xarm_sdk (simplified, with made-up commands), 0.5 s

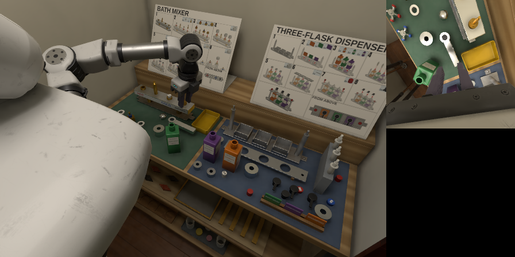R 690 -11 176, 6 16 -98, 95 -32 1, 29. Camera 97 -315 676, 66 30 -69, 40 -91 -1
arm.set_servo_cartesian([690.0, -11.2, 175.9, 179.4, -9.9, 71.5])
arm.set_gripper_position(225)

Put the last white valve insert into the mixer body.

arm.set_servo_cartesian([598.4, -123.9, 171.6, 179.9, -17.5, 15.8])
